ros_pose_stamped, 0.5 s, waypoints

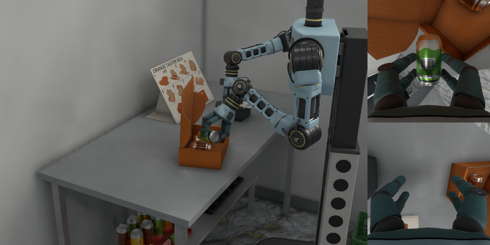R 384 -268 136, 0 26 -97, -1 97 26, 86, tips 19 -51 131, 19 51 131, -19 51 131, -19 -51 131. L 408 136 156, 51 31 -80, -66 -45 -60, 43, tips 19 30 131, 19 -30 131, -19 -29 131, -19 30 131. Base. Camera 127 1829 922, 21 -90 -38, -98 -22 0
right_pose: {position: {x: 0.3844, y: -0.2677, z: 0.1355}, orientation: {x: 0.007, y: -0.991, z: -0.131, w: 0.001}}
right_gripper: {position: 0.0862}
right_thumb: {thumb_x: 0.0190, thumb_y: -0.0511, thumb_z: 0.1307}
right_index: {index_x: 0.0186, index_y: 0.0512, index_z: 0.1311}
right_middle: {middle_x: -0.0186, middle_y: 0.0511, middle_z: 0.1311}
right_ring: {ring_x: -0.0186, ring_y: -0.0510, ring_z: 0.1312}
left_pose: {position: {x: 0.4080, y: 0.1363, z: 0.1559}, orientation: {x: -0.836, y: 0.449, z: -0.162, w: 0.271}}
left_gripper: {position: 0.0435}
left_thumb: {thumb_x: 0.0187, thumb_y: 0.0301, thumb_z: 0.1308}
left_index: {index_x: 0.0186, index_y: -0.0296, index_z: 0.1308}
left_middle: {middle_x: -0.0186, middle_y: -0.0291, middle_z: 0.1308}
left_ring: {ring_x: -0.0186, ring_y: 0.0305, ring_z: 0.1308}
base: {forward: 0.0000, left: 0.0000, turn_left: 0.000}

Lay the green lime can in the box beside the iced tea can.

right_pose: {position: {x: 0.3846, y: -0.2675, z: 0.1355}, orientation: {x: 0.007, y: -0.991, z: -0.131, w: 0.001}}
right_gripper: {position: 0.0867}
right_thumb: {thumb_x: 0.0189, thumb_y: -0.0520, thumb_z: 0.1306}
right_middle: {middle_x: -0.0186, middle_y: 0.0514, middle_z: 0.1310}
right_ring: {ring_x: -0.0186, ring_y: -0.0515, ring_z: 0.1312}
left_pose: {position: {x: 0.4499, y: 0.0699, z: 0.0801}, orientation: {x: -0.957, y: 0.161, z: -0.220, w: 0.103}}
left_gripper: {position: 0.0285}
left_thumb: {thumb_x: 0.0186, thumb_y: 0.0191, thumb_z: 0.1284}
left_index: {index_x: 0.0186, index_y: -0.0120, index_z: 0.1262}
left_middle: {middle_x: -0.0186, middle_y: -0.0127, middle_z: 0.1262}
left_ring: {ring_x: -0.0186, ring_y: 0.0146, ring_z: 0.1272}
base: {forward: -0.0001, left: 0.0000, turn_left: -0.001}
